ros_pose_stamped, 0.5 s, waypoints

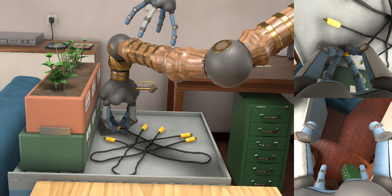R 713 -341 289, 32 -5 -95, -22 -98 -2, 195, tips 0 -110 179, 109 0 179, 0 109 179, -109 0 179. L 751 93 22, 4 -15 -99, -84 53 -12, 21, tips 0 22 178, 10 0 172, 2 -19 175, -17 -2 176. Camera 495 1308 510, 13 -95 -30, -99 -14 3
right_pose: {position: {x: 0.7127, y: -0.3411, z: 0.2891}, orientation: {x: 0.980, y: -0.109, z: 0.164, w: 0.007}}
right_gripper: {position: 0.1954}
right_thumb: {thumb_x: 0.0000, thumb_y: -0.1096, thumb_z: 0.1789}
right_index: {index_x: 0.1094, index_y: 0.0000, index_z: 0.1790}
right_middle: {middle_x: 0.0000, middle_y: 0.1094, middle_z: 0.1790}
right_ring: {ring_x: -0.1094, ring_y: 0.0000, ring_z: 0.1790}
left_pose: {position: {x: 0.7507, y: 0.0925, z: 0.0215}, orientation: {x: 0.480, y: -0.874, z: 0.077, w: 0.020}}
left_gripper: {position: 0.0210}
left_thumb: {thumb_x: 0.0000, thumb_y: 0.0218, thumb_z: 0.1778}
left_index: {index_x: 0.0104, index_y: 0.0001, index_z: 0.1723}
left_middle: {middle_x: 0.0017, middle_y: -0.0188, middle_z: 0.1752}
left_ring: {ring_x: -0.0174, ring_y: -0.0016, ring_z: 0.1757}

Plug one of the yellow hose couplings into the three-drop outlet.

right_pose: {position: {x: 0.7130, y: -0.3412, z: 0.2889}, orientation: {x: 0.980, y: -0.109, z: 0.164, w: 0.007}}
left_pose: {position: {x: 0.7503, y: 0.0925, z: 0.0357}, orientation: {x: 0.479, y: -0.874, z: 0.075, w: 0.021}}
left_gripper: {position: 0.0030}
left_thumb: {thumb_x: 0.0000, thumb_y: 0.0041, thumb_z: 0.1676}
left_index: {index_x: -0.0035, index_y: -0.0001, index_z: 0.1632}
left_middle: {middle_x: -0.0002, middle_y: 0.0028, middle_z: 0.1624}
left_ring: {ring_x: 0.0044, ring_y: -0.0004, ring_z: 0.1622}
